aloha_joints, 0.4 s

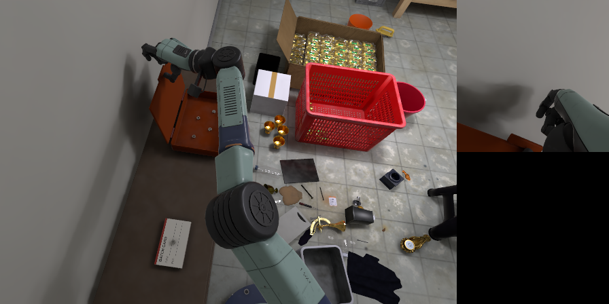R joints 134 -66 122 43 126 63 -85, 682 533 234, 18 60 -78, 23 74 63, 31, tips 16 15 107, 16 78 107, 6 44 74, -10 40 66, -22 39 60. Camera 121 285 807, 49 1 -87, 13 -99 6
[2.336, -1.150, 2.126, 0.753, 2.202, 1.100, -1.478, 0.32, 0.016, 0.015, 0.107, 0.016, 0.078, 0.107, 0.006, 0.044, 0.074, -0.010, 0.040, 0.066, -0.022, 0.039, 0.060]

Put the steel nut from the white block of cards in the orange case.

[2.235, -1.062, 2.103, 0.981, 2.190, 1.119, -1.515, 0.31, 0.016, 0.015, 0.107, 0.016, 0.078, 0.107, 0.007, 0.044, 0.074, -0.010, 0.040, 0.066, -0.021, 0.039, 0.060]
